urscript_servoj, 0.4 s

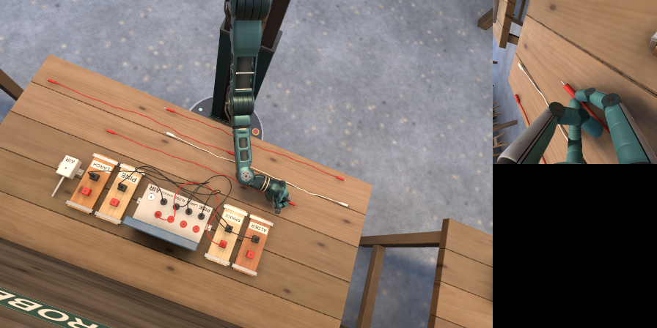R joints -28 21 51 93 -61 72, 430 395 15, 1 70 -72, 0 -72 -70, 16, tips 0 30 107, 8 5 150, -8 5 150. Torso joints 757. Base. Camera 728 119 1194, -31 5 -95, -34 93 16
servoj([-0.4851, 0.3674, 0.8903, 1.6233, -1.0709, 1.2635])
rq_move(227)
set_thumb([0.000, 0.030, 0.107])
set_index([0.008, 0.005, 0.150])
set_middle([-0.008, 0.005, 0.150])
set_torso([0.757])
set_base([0.000, 0.000, 0.0000])

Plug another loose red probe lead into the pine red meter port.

servoj([-0.4893, 0.3117, 1.0922, 1.5385, -1.0850, 1.3517])
rq_move(253)
set_index([-0.003, 0.000, 0.144])
set_middle([0.003, -0.001, 0.143])
